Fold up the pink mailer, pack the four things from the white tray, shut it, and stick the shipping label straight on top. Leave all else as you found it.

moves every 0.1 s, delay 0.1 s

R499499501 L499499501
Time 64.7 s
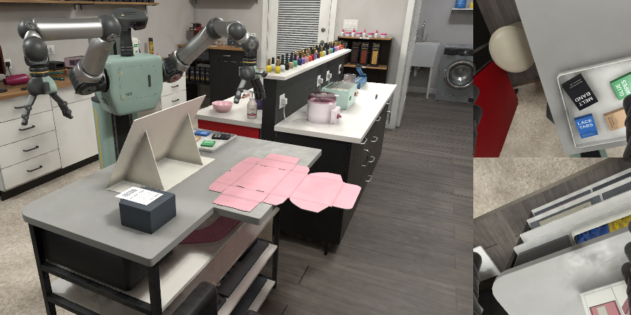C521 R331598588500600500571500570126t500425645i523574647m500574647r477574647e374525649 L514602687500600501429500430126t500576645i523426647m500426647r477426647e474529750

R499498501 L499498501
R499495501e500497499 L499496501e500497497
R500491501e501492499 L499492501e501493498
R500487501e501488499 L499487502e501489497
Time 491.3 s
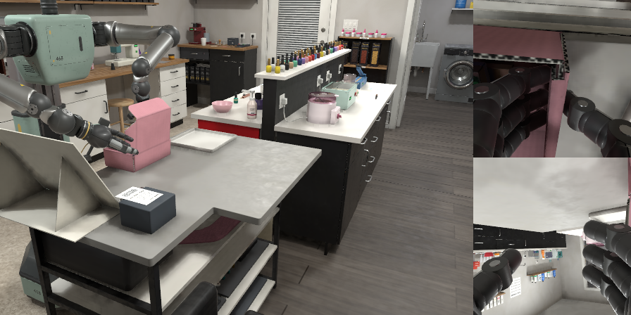C521 R410617559571553546446500584055t500463645i523536646m500536647r477536647e290542539 L409642648513599493546500589004t500512644i523491646m500491646r477491646e422537714

R505499515500501500500
R507499528500502500500
R494498527500505500500
R479497519500508500500r500501500
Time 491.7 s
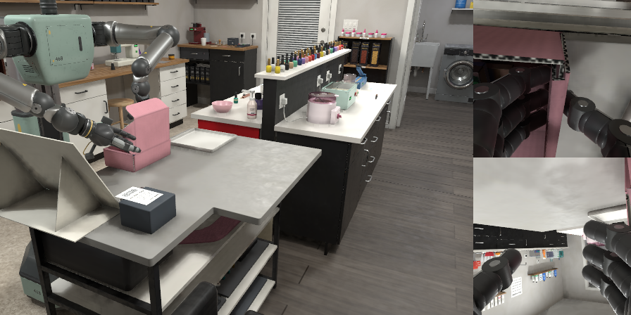C521 R411616566572553545447500585055t500463645i523536646m500536647r477535647e289543539 L409642648513599493546500589004t500513644i523491646m500491646r477491646e422537715

R474497516500512500500
R478497517500515500500
R485497520500510500500r500502500e487499501
R493497522500501500500
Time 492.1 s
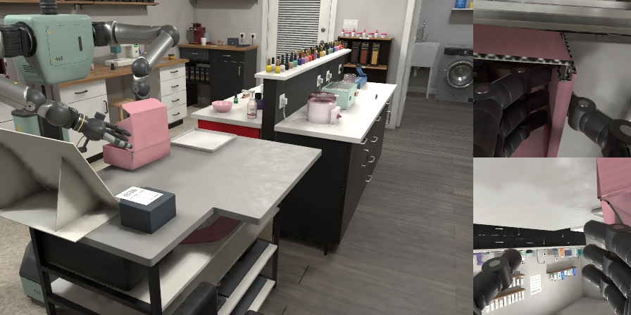C521 R401615574579553531464500593055t500463645i523536646m500536647r477535647e278543539 L408642648513599493546500589004t500513644i523492646m500492646r477491646e422537715

R502498522500492500500
R507500523499485500500r500503500
R513499523499481500500r500505500
R517500522500480500500
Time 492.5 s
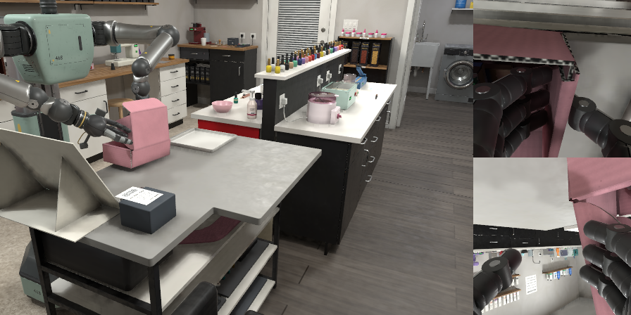C521 R403615581574552542451500587055t500463645i523536646m500536647r477530646e284542539 L409642649513599493546500589004t500514644i523493646m500492646r477492646e422537715

R521502520500480500500r500511501
R523503517499481500500r500512502
R524503514499481501500r500514502e548495508 L497507498500500501500
R524502512499482500500r500511502
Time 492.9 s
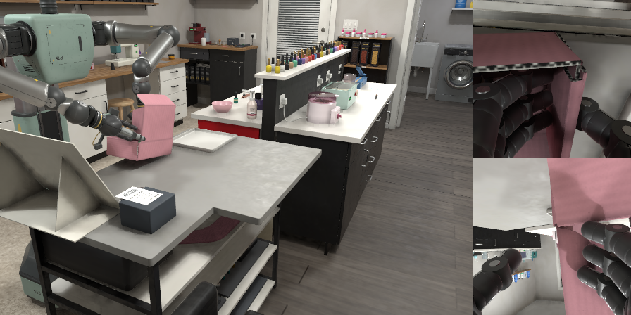C521 R412615588557553563426500567055t500463645i523530645m500536647r477537646e302541540 L409642650513599494545499589004t500517645i523493646m500495645r477497644e422537715

R516501509500489500500i500508502
R506501507500496500500i500509503 L497506497
Ri500511503r500502500
Ri500512503r500499500
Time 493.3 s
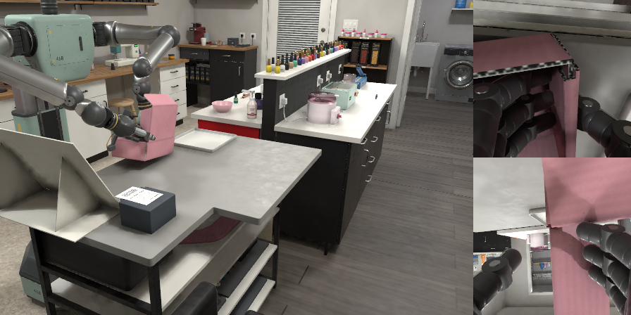C521 R416615589550553568419500559055t500463645i523529645m500536647r477542647e309541542 L409642650513599495545499589004t500517645i523492646m500496645r477499644e422537715

Ri500514503
R501501506501500500500t500502500i500505503m500498500r500501500
R501502507502498501500t500505500i500499502m500495500r500496500
R500502508502497502500i500498502
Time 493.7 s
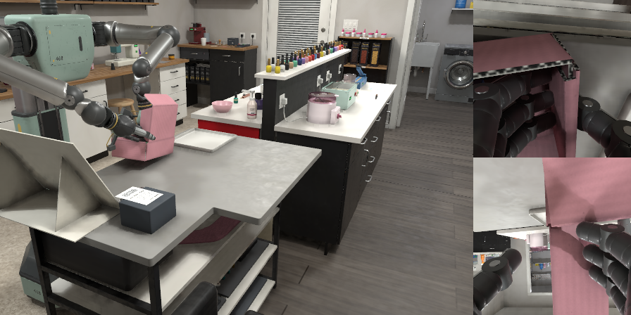C521 R416615589549553569419500558054t500463645i523529645m500535647r477542647e310541542 L409642650513599495545499590004t500517645i523492646m500496645r477499644e422537715

R500502507502496503500t500505500i500498502m500495500r500495500
R500502506502496503500t500505500i500498502m500495500r500495500
Rt500505500i500498502m500495500r500495500
Rt500505500i500498502m500495500r500495500
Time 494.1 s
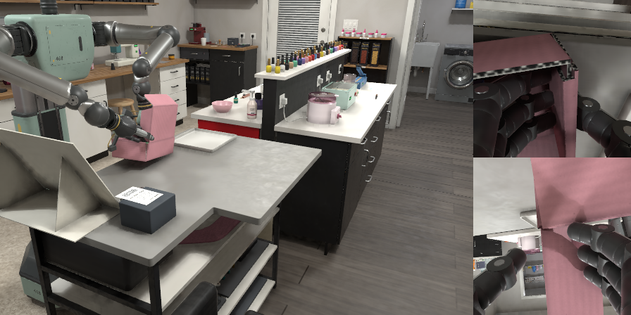C521 R415616591542554573416495553042t500469645i523519645m500528647r477534647e313540543 L409642649513599495545499590004t500517645i523492646m500496645r477499644e422537715

R501500504501500499500t500505500i500498502m500495500r500495500
Rt500505500i500498502m500495500r500495500
Rt500505500i500498502m500495500r500495500
R502500504t500505500i500498501m500495500r500495500
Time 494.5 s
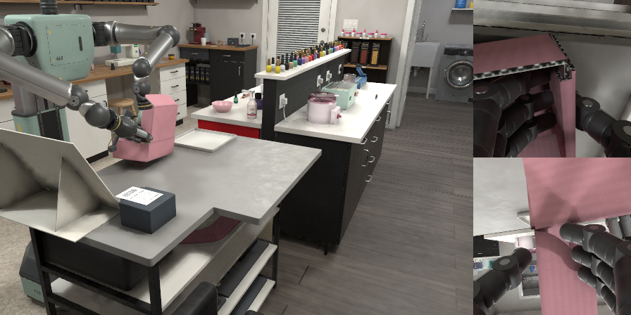C521 R415616591542553573415495553032t500474645i523514645m500524647r477530647e313540543 L409642649513599494545499590004t500517645i523491646m500495645r477499644e422537714

Rt500505500i500497501m500495500r500495500
Rt500505500i500497501m500495500r500495500
Rt500505500i500496500m500495500r500495500
Rt500505500i500495500m500495500r500495500
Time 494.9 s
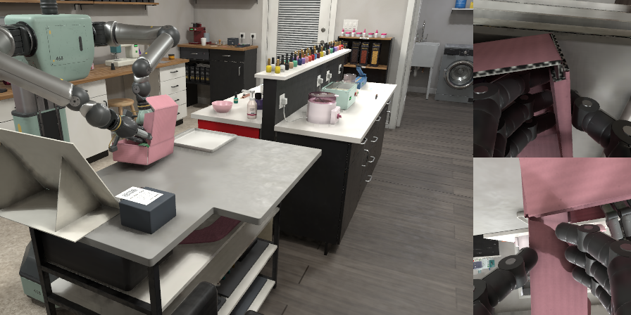C521 R416616591543553573415495553022t500479645i523511647m500518647r477525647e313541543 L409642649513599494545500589004t500517645i523491646m500495645r477499644e422537714

Rt500505500i500495500m500495500r500494500
Rt500501500m500495500r500494500
Ri500496500m500495500r500494499
Rm500495500r500494499
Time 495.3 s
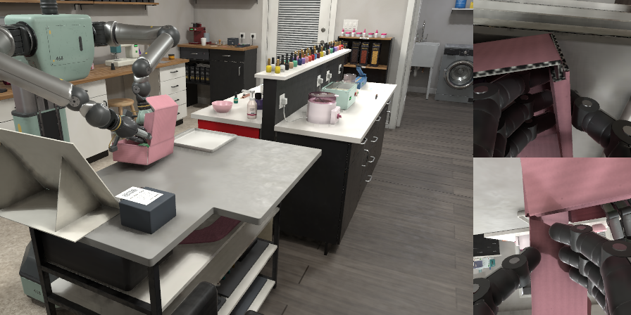C521 R416616591543553573415495553015t500480646i523506647m500512647r477521647e313541543 L409642649513599494545500589004t500517645i523491646m500495645r477499644e422537714

Rm500495500r500493499
Rm500495500
Rm500495500r500495500
Rr500495500
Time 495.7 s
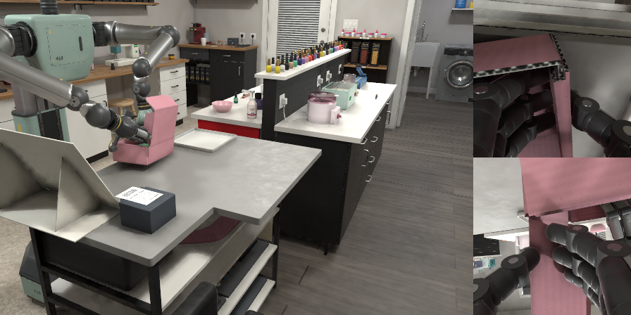C521 R415616591543553573415495553010t500480646i523504647m500507647r477517647e313541543 L409642649513599494545500589004t500517645i523491646m500495645r477499644e422537714

Rr500494500
Rr500494499
Rr500493499
Rr500493499
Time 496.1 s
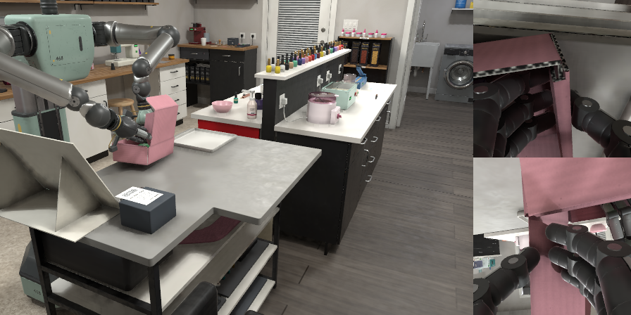C521 R415616591543553573415495553007t500480646i523504647m500504647r477514647e313541543 L409642649513599494545500589004t500517645i523491646m500495645r477499644e422537714

hold
Rr500494499
Rr500493499
Rt500509497i500497499m500496498r500496498
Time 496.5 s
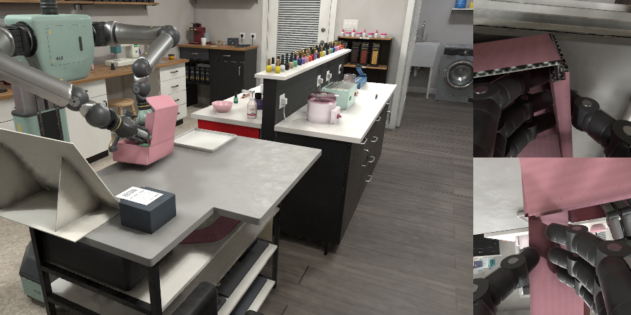C521 R415616591543553573415495553007t500479646i523504647m500504647r477510647e313541543 L409642649513599494545500589004t500517645i523491646m500495645r477499644e422537714

Rt500517493i500493496m500492496r500492496
Rt500524489i500489495m500488495r500489495
R499501499m500491496 L498505500
R497503497r500492496 L498503500
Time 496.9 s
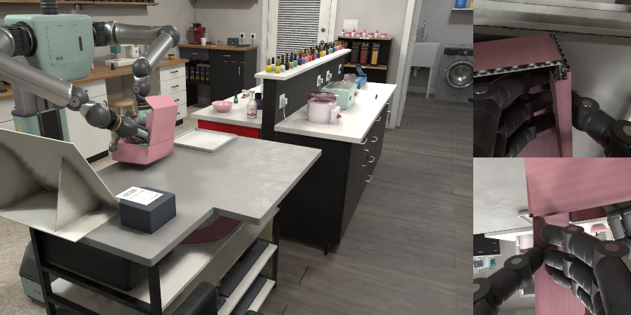C521 R416616591543553573416495553000t500486643i523496643m500499645r477505645e313541543 L409642649513599494545500589004t500516645i523491646m500495645r477498644e422537714

R497504495i500498499 L498502501
R497503494500500501500t500516492 L498500501
R497502493
R497501492r500495498
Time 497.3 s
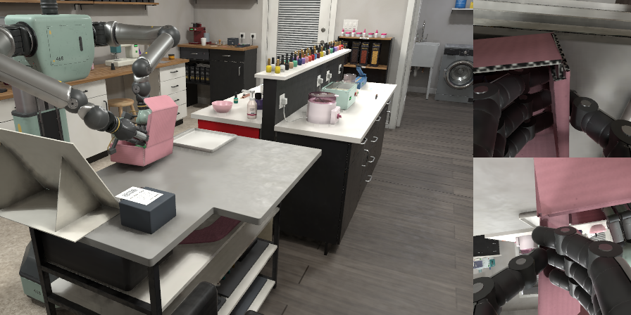C521 R415618588543553573415494553000t500489642i523493641m500502646r477501643e312541543 L409642648512599494545500589004t500515645i523490647m500493646r477497645e422537714

R496501492t500514493i500501500m500491496r500496499 Li500514494m500510495r500508496
R496501491t500514493m500490495
R495501490t500514493i500501500r500498500
R494500490i500499500
